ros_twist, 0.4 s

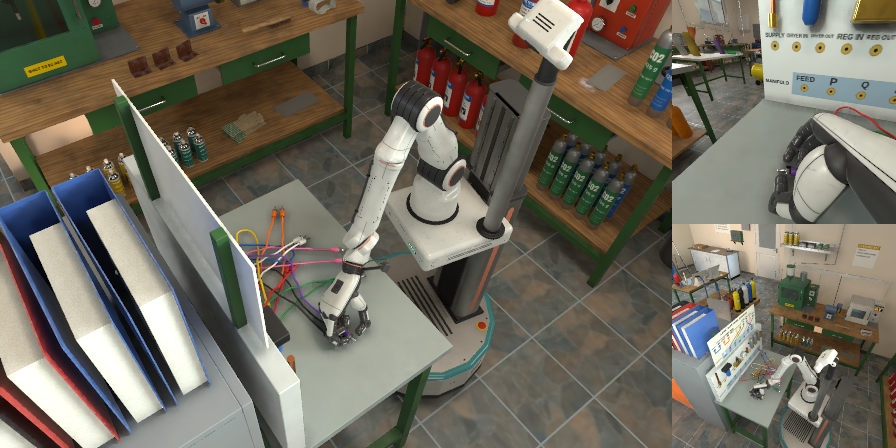R 476 299 8, -10 53 -84, 97 23 3, 11, tips 24 43 154, 25 90 157, 9 62 105, -15 57 93, -30 55 85. Base. Camera 831 952 1409, -26 -58 -77, -92 39 1

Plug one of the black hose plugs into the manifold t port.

twist: {linear: {x: 0.019, y: -0.059, z: 0.001}, angular: {x: 0.00, y: 0.00, z: 0.00}}
gripper: {position: 0.012}
thumb: {thumb_x: 0.000, thumb_y: 0.000, thumb_z: 0.000}
index: {index_x: 0.000, index_y: 0.000, index_z: 0.000}
middle: {middle_x: 0.000, middle_y: 0.000, middle_z: 0.000}
ring: {ring_x: 0.000, ring_y: 0.000, ring_z: 0.000}
little: {little_x: 0.000, little_y: 0.000, little_z: 0.000}
cmd_vel: {linear: {x: 0.000, y: 0.000}, angular: {z: 0.000}}
